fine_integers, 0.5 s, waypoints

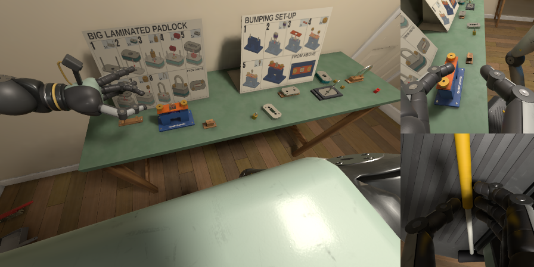R 37 -21 294, -2 3 -100, -86 -51 0, 19, tips 0 -19 145, 23 18 146, 0 18 146, -23 18 146. L 428 68 1053, 4 -94 -34, -100 -3 -3, 36, tips 0 28 145, 23 -103 129, 0 -26 146, -23 -98 133. Base. Head -16 58. Camera 118 -18 1320, 50 -15 -85, -28 -96 0
3722,-2090,29441,-27191,15419,574,1871,0,-1866,14458,2303,1790,14626,0,1775,14647,-2303,1845,14620,42784,6773,105289,14751,-14631,10756,3592,0,2774,14467,2303,-10264,12902,0,-2587,14627,-2303,-9779,13336,0,0,0,-2855,10208

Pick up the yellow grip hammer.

3743,-2107,28972,-27175,15415,557,1760,0,-1874,14506,2303,1694,14710,0,1717,14675,-2303,1649,14704,42789,6781,105286,14758,-14638,10753,3580,0,2734,14452,2303,-10255,12911,0,-2601,14619,-2303,-10242,12869,6,-2,-3,-2836,10194
